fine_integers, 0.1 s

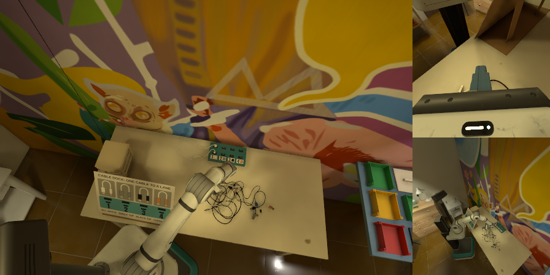R 496 35 852, -79 22 -57, 26 97 0, 0. Base. Camera 173 -166 2194, 41 26 -87, 62 -78 6
49634,3501,85195,-2860,-21667,-1532,0,0,0,0

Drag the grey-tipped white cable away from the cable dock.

49421,3484,85167,-3335,-21611,-1778,0,4,0,-2
